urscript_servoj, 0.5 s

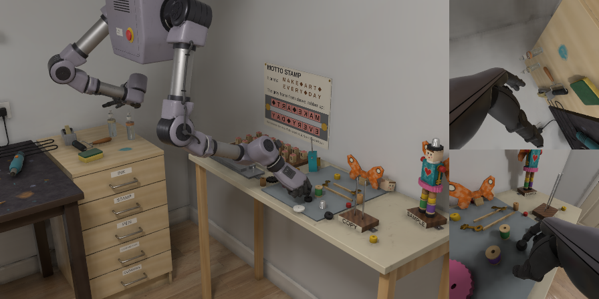R joints -24 9 91 -28 -39 101, 344 -383 837, 37 22 -90, 37 -93 -7, 27, tips 15 18 125, 23 75 125, 5 44 74, -11 40 66, -27 38 59. L joints -55 15 122 -48 -92 32, 23 483 1012, -69 59 -42, -71 -66 24, 96, tips 15 12 123, 26 -105 124, 5 -106 125, -16 -106 122, -40 -102 103. Torso joints 788. Base. Camera -752 -1592 1643, 51 78 -37, 83 -56 -3
servoj([-0.4105, 0.1624, 1.5822, -0.4902, -0.6865, 1.7647]) # right
rq_move(184) # right
set_thumb([0.015, 0.018, 0.125]) # right
set_index([0.023, 0.075, 0.125]) # right
set_middle([0.005, 0.044, 0.074]) # right
set_ring([-0.011, 0.040, 0.066]) # right
set_little([-0.027, 0.038, 0.059]) # right
servoj([-0.9619, 0.2660, 2.1356, -0.8309, -1.6089, 0.5669]) # left
rq_move(0) # left
set_thumb([0.015, 0.012, 0.123]) # left
set_index([0.026, -0.105, 0.124]) # left
set_middle([0.005, -0.106, 0.125]) # left
set_ring([-0.016, -0.106, 0.122]) # left
set_little([-0.040, -0.102, 0.103]) # left
set_torso([0.788])
set_base([0.000, 0.000, 0.0000])

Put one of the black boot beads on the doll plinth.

servoj([-0.3876, 0.1535, 1.4990, -0.5195, -0.6336, 1.7967]) # right
set_index([0.023, 0.075, 0.126]) # right
set_middle([0.005, 0.044, 0.075]) # right
set_ring([-0.011, 0.040, 0.067]) # right
set_little([-0.027, 0.038, 0.060]) # right
servoj([-0.9661, 0.2749, 2.1376, -0.8254, -1.6131, 0.5710]) # left
